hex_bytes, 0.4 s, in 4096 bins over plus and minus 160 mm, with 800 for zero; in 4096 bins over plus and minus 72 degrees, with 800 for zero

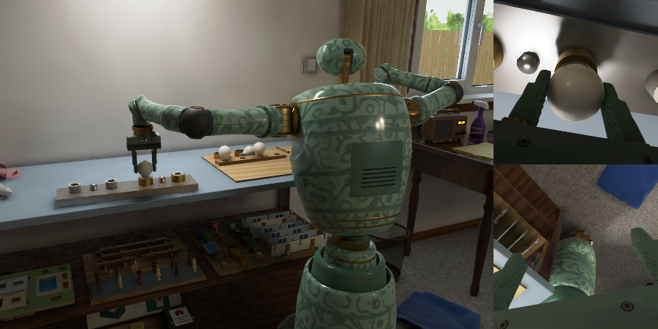R 597 351 1904, -1 100 0, 100 1 -6, 110. L -348 436 1423, -1 100 1, -94 0 -34, 51. Base. Camera 522, 0 28 96, 100 -1 0

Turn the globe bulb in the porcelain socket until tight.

8008008008008008000008067FC80E8037F8D719E5800800800
